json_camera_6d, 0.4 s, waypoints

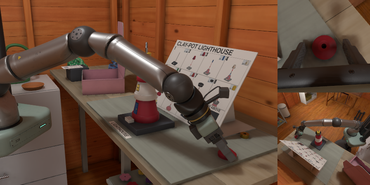R 242 156 739, 62 75 20, -4 29 -96, 72. Base. Camera 392, 1 -96 -29
{"arm": {"position": [0.242, 0.156, 0.739], "rotation": [0.780, -0.590, -0.207, -0.038, 0.286, -0.957], "gripper": 0.072}, "base": [0.000, 0.000, 0.000]}

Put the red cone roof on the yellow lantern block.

{"arm": {"position": [0.245, 0.160, 0.740], "rotation": [0.778, -0.592, -0.208, -0.038, 0.286, -0.957], "gripper": 0.032}, "base": [0.000, 0.000, 0.000]}
